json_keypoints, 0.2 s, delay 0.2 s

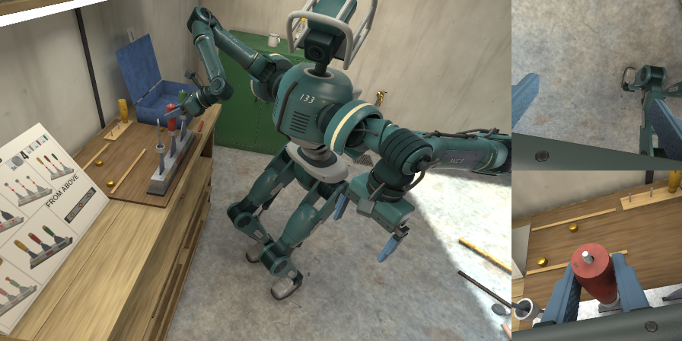R 447 -238 989, 64 -52 -57, -64 -77 -2, 32. L 310 471 1044, 0 0 -100, 0 -100 0, 110. Base. Camera 755 639 1481, -50 -61 -61, -82 55 13
{"right": {"points": [371.0, -176.3, 1058.0, 463.8, -218.6, 989.8, 430.7, -258.3, 989.0]}, "left": {"points": [309.7, 470.8, 1163.5, 309.8, 405.7, 1043.6, 309.9, 535.7, 1043.5]}, "base": [0.0, 0.0, 0.000]}

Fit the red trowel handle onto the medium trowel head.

{"right": {"points": [371.9, -176.3, 1056.5, 468.9, -213.7, 988.4, 427.5, -263.3, 987.3]}, "left": {"points": [310.0, 470.8, 1163.5, 310.1, 405.7, 1043.5, 310.2, 535.7, 1043.4]}}
